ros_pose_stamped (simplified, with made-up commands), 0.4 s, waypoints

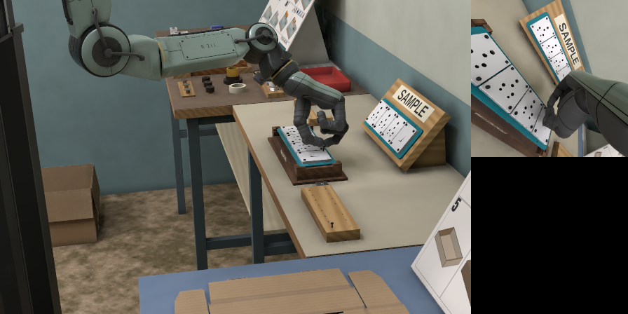R 547 152 49, 10 -43 -90, 97 23 0, 0, tips 22 47 129, 25 65 131, 8 53 85, -13 49 76. Base. Camera 528 -1388 619, -10 93 -36, 99 9 -4
pose: {position: {x: 0.5474, y: 0.1515, z: 0.0492}, orientation: {x: 0.603, y: 0.765, z: -0.139, w: 0.176}}
gripper: {position: 0.0000}
thumb: {thumb_x: 0.0220, thumb_y: 0.0465, thumb_z: 0.1289}
index: {index_x: 0.0248, index_y: 0.0646, index_z: 0.1310}
middle: {middle_x: 0.0080, middle_y: 0.0528, middle_z: 0.0847}
ring: {ring_x: -0.0131, ring_y: 0.0488, ring_z: 0.0756}
base: {forward: 0.0000, left: 0.0000, turn_left: 0.000}

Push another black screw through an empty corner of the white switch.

pose: {position: {x: 0.5466, y: 0.1523, z: 0.0450}, orientation: {x: 0.603, y: 0.765, z: -0.139, w: 0.176}}
thumb: {thumb_x: 0.0219, thumb_y: 0.0487, thumb_z: 0.1278}
index: {index_x: 0.0248, index_y: 0.0629, index_z: 0.1301}
middle: {middle_x: 0.0079, middle_y: 0.0527, middle_z: 0.0852}
ring: {ring_x: -0.0132, ring_y: 0.0489, ring_z: 0.0755}
base: {forward: 0.0001, left: 0.0000, turn_left: 0.000}
